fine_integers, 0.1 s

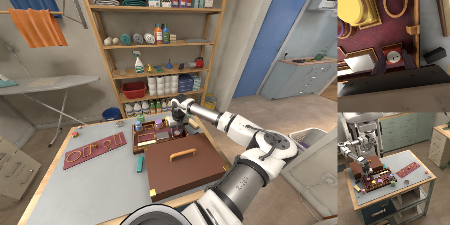R 686 -190 44, 1 1 -100, 0 -100 -1, 43. Base. Camera 253 -22 569, 76 -20 -62, -26 -97 0
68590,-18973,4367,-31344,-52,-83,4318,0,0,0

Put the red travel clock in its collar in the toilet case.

68589,-18973,4368,-31345,-51,-89,5865,2,-22,-1
